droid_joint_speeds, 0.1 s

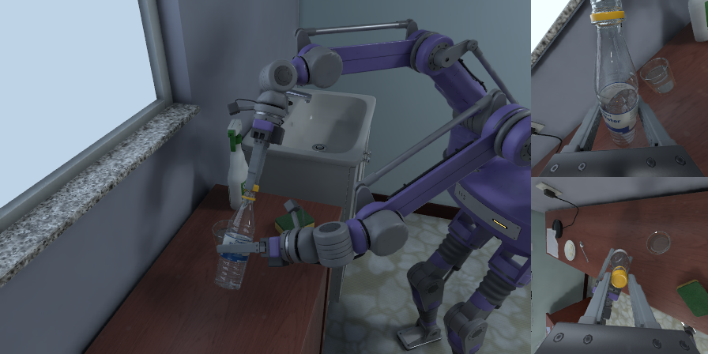R joints -3 43 80 26 57 -150, 735 -48 241, 42 39 -82, -46 -68 -57, 30. L joints -2 56 112 66 40 66, 805 1 119, 70 -62 -35, -68 -45 -57, 55. Torso joints 299. Camera 939 615 728, -28 -78 -56, -94 35 -2

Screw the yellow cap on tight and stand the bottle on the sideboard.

[-0.01, 0.00, 0.01, 0.00, 0.00, 0.01, 0.99, 0.00, 0.00, 0.00, 0.00, 0.00, 0.00, 0.39, 0.000]
